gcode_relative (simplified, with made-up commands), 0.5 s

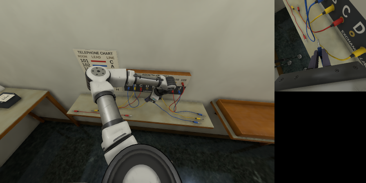R 688 -23 162, 15 48 -87, 96 -29 1, 13. Base. Camera 251 8 689, 70 7 -71, 10 -99 0

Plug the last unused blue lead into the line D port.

G91 G1 X24.0 Y11.5 Z54.1 A0.3 B-0.4 C-16.3 S0.4
